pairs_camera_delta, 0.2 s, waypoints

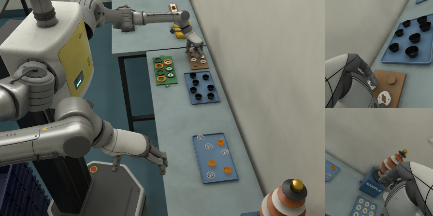R -63 147 813, 8 70 71, 100 -7 -4, 104, tips 9 -10 133, 25 112 135, 7 113 135, -11 113 131. L 182 -296 1808, 3 76 65, -79 -38 48, 23, tips 15 -23 123, 17 -78 123, 7 -47 80, -11 -44 71. Base. Camera 1920, -3 -70 -71

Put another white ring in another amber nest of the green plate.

R: position x=+0 y=+0 z=+0 | L: position x=+2 y=+6 z=+6 grip=-1 thumb thumb_x=+0 thumb_y=+0 thumb_z=+0 index index_x=+0 index_y=+0 index_z=+0 middle middle_x=+0 middle_y=+0 middle_z=+0 ring ring_x=+0 ring_y=+0 ring_z=+0 | base forward=+0 left=+0 turn_left=+0.0
